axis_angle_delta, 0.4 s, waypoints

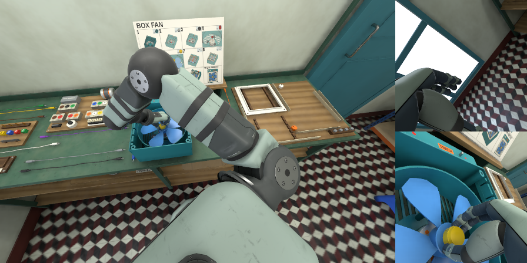R 500 -176 102, 1 0 -100, -1 -100 0, 23, tips 12 21 104, 20 56 105, 5 56 105, -8 36 47. L 141 590 168, 0 0 -100, -63 -78 0, 81, tips 13 10 103, 18 -89 104, 3 -89 105, -11 -90 102. Base. Head -43 57. Camera 104 -44 639, 40 -37 -84, -68 -74 0

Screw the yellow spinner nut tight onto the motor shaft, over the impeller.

right rotation: 0.00 0.01 -1.00 49.3; gripper: 0.8; thumb: 0.3 1.6 -0.4; index: -0.1 -0.8 -0.2; middle: 0.0 -0.6 -0.2; ring: 0.0 -0.1 0.1
left position: 0.0 -0.1 0.0; rotation: 0.20 -0.18 -0.96 0.2
base: 0.0 -0.1 0.0
head: 0.4 0.0
